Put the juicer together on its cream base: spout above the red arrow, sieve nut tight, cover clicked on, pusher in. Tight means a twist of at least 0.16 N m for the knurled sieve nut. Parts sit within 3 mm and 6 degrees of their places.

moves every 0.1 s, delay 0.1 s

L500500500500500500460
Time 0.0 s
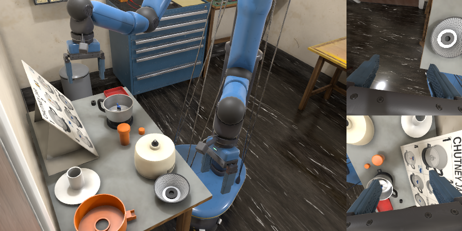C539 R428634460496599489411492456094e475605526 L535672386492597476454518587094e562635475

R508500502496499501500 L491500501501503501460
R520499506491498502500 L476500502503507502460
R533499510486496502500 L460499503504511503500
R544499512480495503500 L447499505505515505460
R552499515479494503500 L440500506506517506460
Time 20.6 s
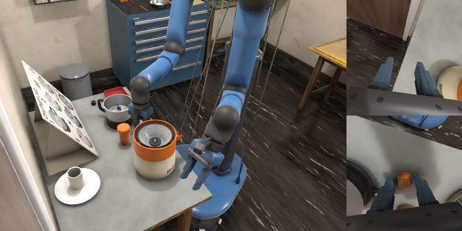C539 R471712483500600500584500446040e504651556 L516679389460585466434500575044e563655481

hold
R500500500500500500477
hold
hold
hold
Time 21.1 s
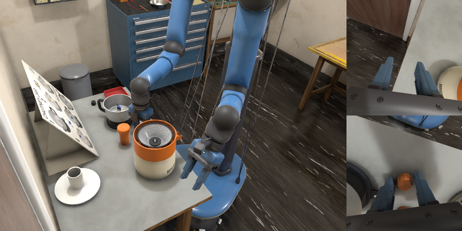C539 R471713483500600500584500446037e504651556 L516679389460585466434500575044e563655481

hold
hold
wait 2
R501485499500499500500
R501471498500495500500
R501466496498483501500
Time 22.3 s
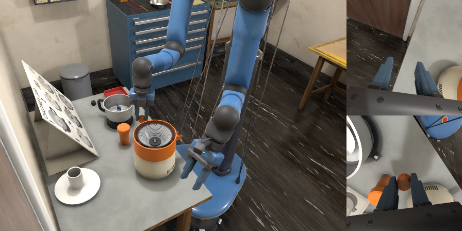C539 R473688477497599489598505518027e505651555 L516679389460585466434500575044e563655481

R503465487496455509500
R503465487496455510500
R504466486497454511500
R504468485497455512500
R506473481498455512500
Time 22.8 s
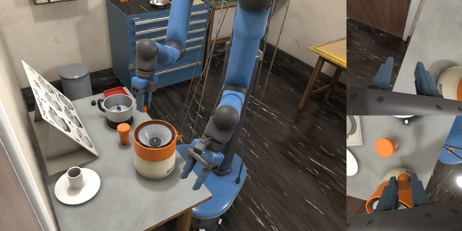C539 R475669469493597477548524584027e504649549 L516679389460585466434500575044e563655481

R508479475498455512500
R511487467500455513500
R513495461501456513500
R515501460504456511500
R515505463506455510500
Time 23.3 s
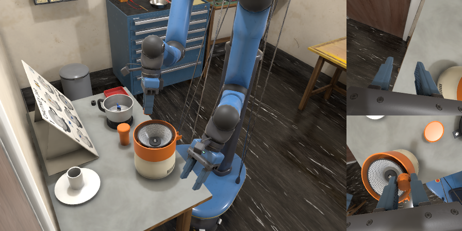C539 R482663451493596472463523590027e504643536 L516679389460585466434500575044e563655481

R513508467508456509500
R511511471510459507500
R509516480512468503500
R507521489513478500500
R504524496513488498500
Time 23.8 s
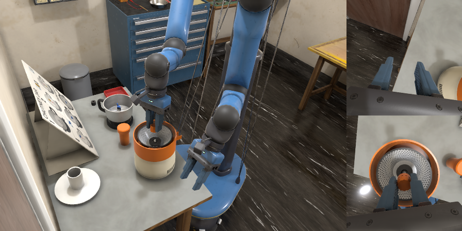C539 R487670438498599487415505552027e504634523 L516679389460585466434500575044e563655481

R501522500511496498500
R500513502506500499500
hold
hold
hold
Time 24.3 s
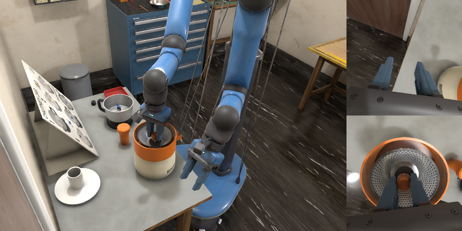C539 R488677438500600500411500546027e503628516 L516679389460585466434500575044e563655481

R500503501
R500505501
R500505501
R500504500
R500503500
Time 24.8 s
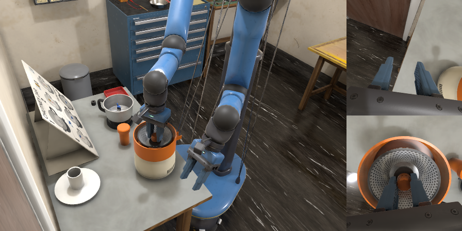C539 R488680438500600500411500546027e503628517 L516679389460585466434500575044e563655481

R500502500
R501502501
hold
hold
R501501501500524500500
R501501501500549500500
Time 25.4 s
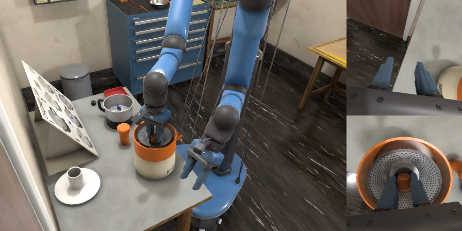C539 R488680438500600500411500546027e503628517 L516679389460585466434500575044e563655481

R501501501500557500500
R501501501500558500500
R501501501500558500500
R501501501500558500500
R501501500500558499500
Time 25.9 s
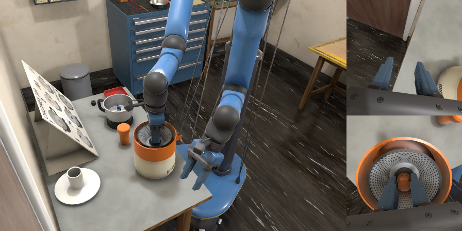C539 R488680438500600500503500600027e503628517 L516679389460585466434500575044e563655481

R501501500500559499500
R501501500500559500500
R501501500500558500500
R501501500500557500500
R501501500500558500500
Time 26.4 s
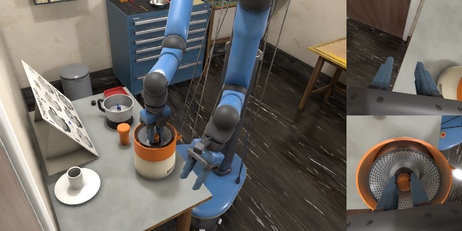C539 R488680438500600500591500542027e503628516 L516679389460585466434500575044e563655481

R501501500500558500500
R501501500500558500500
R501501500500558500500
R501501500500558500500
R500501500500558500500
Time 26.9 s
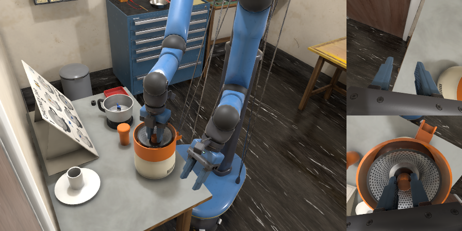C539 R488680438500600500579500438027e503628516 L516679389460585466434500575044e563655481

R500501500500557500500
R500501500500557500500
R500501500500558500500
R500501500500558500500
R500501500500558500500
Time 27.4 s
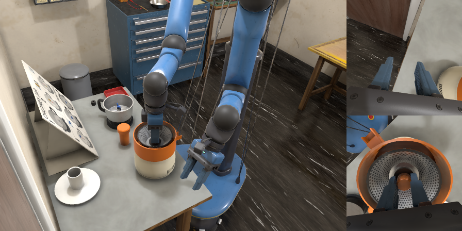C539 R488680438500600500493500400027e503628516 L516679389460585466434500575044e563655481

R500501500500558500500
R500501500500558500500
R500501500500558500500
R500501501500554500500
R500499501500534500500
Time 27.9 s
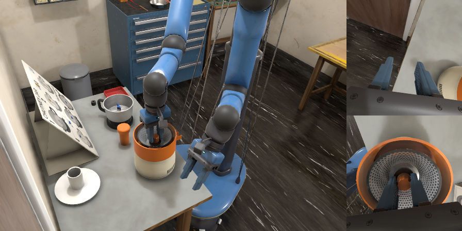C539 R488680438500600500408500461027e503628516 L516679389460585466434500575044e563655481

R500497501
hold
R500497500500500500500
hold
hold
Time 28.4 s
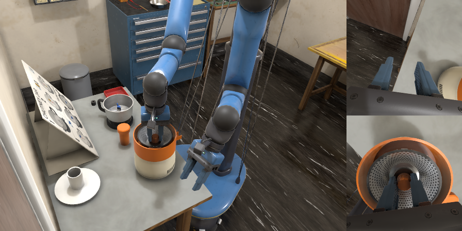C539 R488680438500600500401500490027e503628517 L516679389460585466434500575044e563655481

R500498501
R500500501500500500510
R500500501500500500509
hold
hold
hold
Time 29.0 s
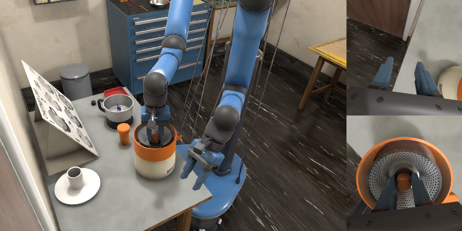C539 R488680438500600500401500490036e503628517 L516679389460585466434500575044e563655481

hold
R501500500500496500500
R501500500500476500500
R501500500500454500500
R500500500500444500500
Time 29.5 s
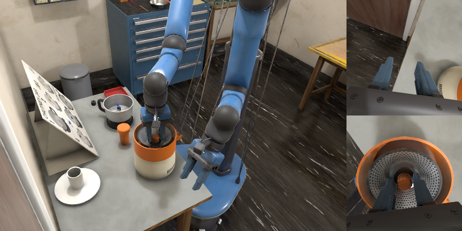C539 R488680438500600500406500466036e503628517 L516679389460585466434500575044e563655481

R500499500500442500500
R500499500500442500500
R500500500500442500500
R500500500500443500500
R500500500500443500500
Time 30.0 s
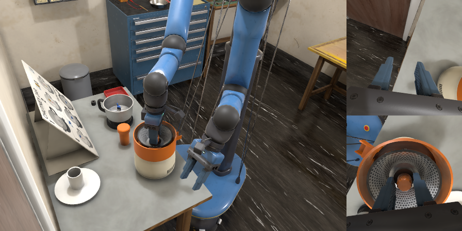C539 R488680438500600500488500401036e503628517 L516679389460585466434500575044e563655481

R500500500500442500500
R500500501500442500500
R500499501500443500500
R500499500500442500500
R500500500500442500500
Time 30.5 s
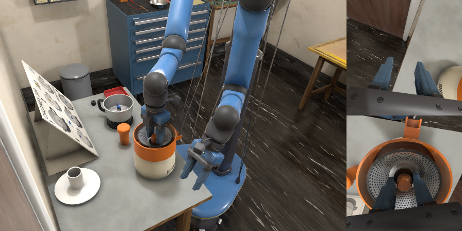C539 R488680438500600500582500443036e503628517 L516679389460585466434500575044e563655481

R500500500500442500500
R500500500500442500500
R500499500500443500500
R500500500500443500500
R500500500500442500500
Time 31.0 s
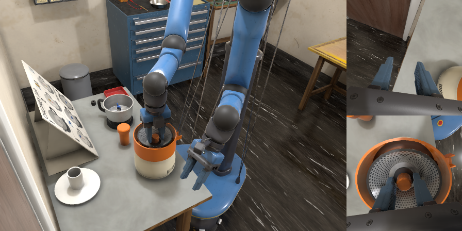C539 R488680438500600500582500557036e503628516 L516679389460585466434500575044e563655481

R500500501500442500500
R501499501500442500500
R501499500500442500500
R500500500500442500500
R500500500500442500500
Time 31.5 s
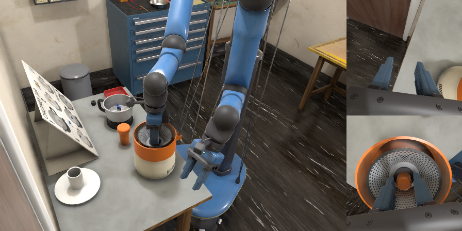C539 R488680438500600501487499599036e503628516 L516679389460585466434500575044e563655481

R500500500499443500500
R500499500499443500500
R500500501500446500482
R500500500500466500500
hold
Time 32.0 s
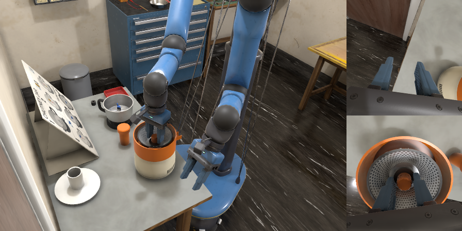C539 R488680438500600500413500550036e503628516 L516679389460585466434500575044e563655481

hold
R501500500500500500500
hold
R501500500500504500500
R500500500500524500500
R500500500500546500500
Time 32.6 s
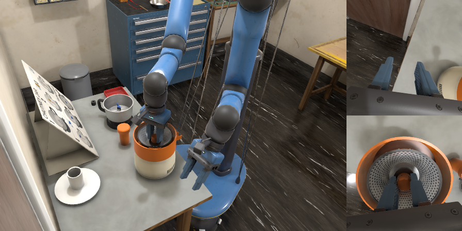C539 R488680438500600500415500553026e503628516 L516679389460585466434500575044e563655481

R500500500500556500500
R501500500500558500500
R501500500500558500500
R501500500500557500500
R500500500500557500500
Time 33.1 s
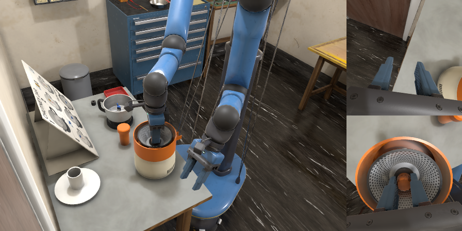C539 R488680438500600500504500600026e503628517 L516679389460585466434500575044e563655481

R500500500500558500500
R500500500500558500500
R501500500500558500500
R501500500500558500500
R501500501500558500500
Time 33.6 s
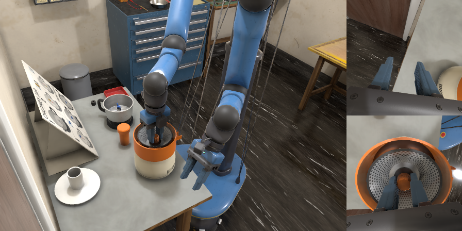C539 R488680438500600500585500552026e503628517 L516679389460585466434500575044e563655481

R501500501500558500500
R501500501500558500500
R501500501500558500500
R501500501500557500500
R501500500500557500500
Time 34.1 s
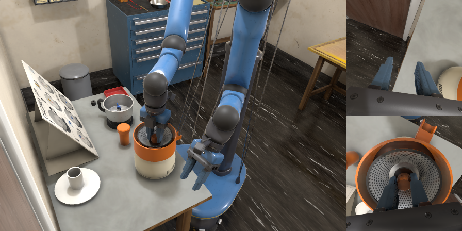C539 R488680438500600500585500448026e503628517 L516679389460585466434500575044e563655481

R501500500500558500500
R501500500500558500500
R501500500500558500500
R501500500500558500500
R501500500500558500500
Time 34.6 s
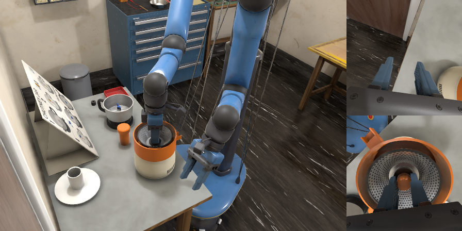C539 R488680438500600500493500400026e503628516 L516679389460585466434500575044e563655481

R501500500500557500500
R501500500500557500500
R501500500500558500500
R501500500500554500500
R501500500500533500500
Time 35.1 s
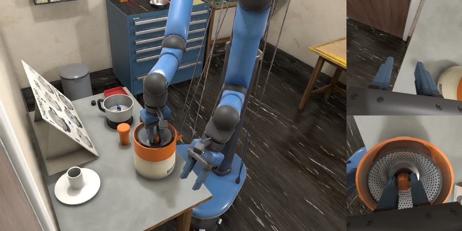C539 R488681438500600500404500471026e503628516 L516679389460585466434500575044e563655481

R501500500500512500500
hold
hold
R501500500500499500510
hold
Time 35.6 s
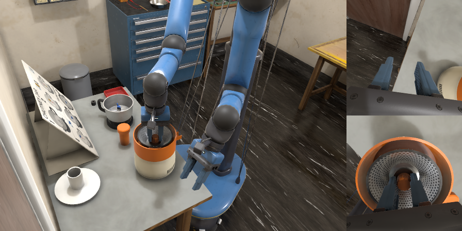C539 R488681438500600500400500490026e503628516 L516679389460585466434500575044e563655481

hold
hold
R500499500500496500500
R499499500500476500500
R499499500500454500500
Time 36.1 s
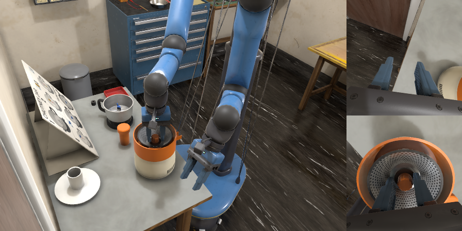C539 R488681438500600500401500483036e503628516 L516679389460585466434500575044e563655481

R500500500500444500500
R500500500500443500500
R500500501500442499500
R500500501500442499500
R500500500500442500500
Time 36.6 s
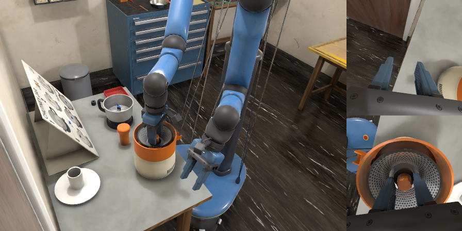C539 R488681438500600500466500406036e503628516 L516679389460585466434500575044e563655481

R500499500500442500500
R500499500500442500500
R500500500500443500500
R501500500500442500500
R501500500500442500500
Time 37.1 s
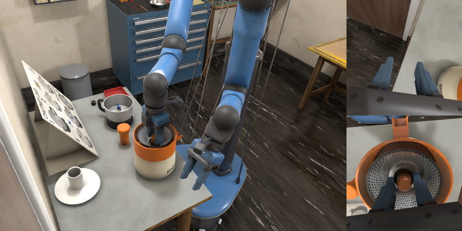C539 R488681438500600500576500435036e503628516 L516679389460585466434500575044e563655481

R500500500500442500500
R500500501500443500500
R500499500500443500500
R500499500500443500500
R500500500500442500500
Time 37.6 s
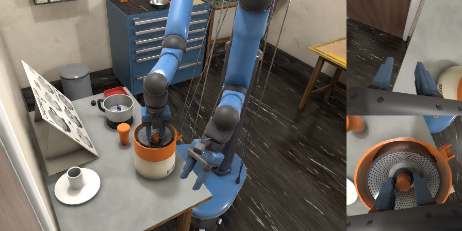C539 R488680438500600500593500537036e503628516 L516679389460585466434500575044e563655481

R500500501500442500500
R500500500500442500500
R500500500500442500500
R500499500500442500500
R500499500500442500500
